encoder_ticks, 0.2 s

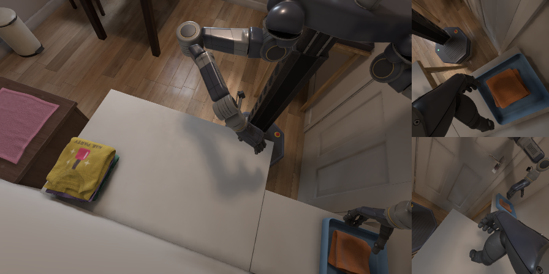R joints 84 80 -101 114 114 -58 -60, 352 -200 902, 2 11 -99, 20 97 11, 56, tips 15 12 124, 21 82 125, 4 82 125, -13 83 122, -28 85 109. L joints 30 97 -100 65 97 -77 -147, 631 201 944, 70 -3 -71, 71 -3 70, 86, tips 15 3 124, 21 -97 125, 4 -97 125, -13 -98 122, -27 -97 106. Torso joints 548. Base. Camera 694 -375 1615, -42 -1 -91, -18 98 7
3005,2963,903,3341,3341,1394,1363,56,15,12,124,21,82,125,4,82,125,-13,83,122,-28,85,109,2384,3153,908,2788,3150,1167,373,86,15,3,124,21,-97,125,4,-97,125,-13,-98,122,-27,-97,106,548,0,0,2048

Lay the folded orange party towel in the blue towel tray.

3005,2963,903,3341,3341,1394,1363,56,15,12,124,21,82,125,4,82,125,-13,83,122,-28,85,109,2355,3171,925,2822,3145,1148,441,91,15,6,124,21,-100,125,4,-100,125,-13,-100,122,-28,-99,105,548,0,0,2048
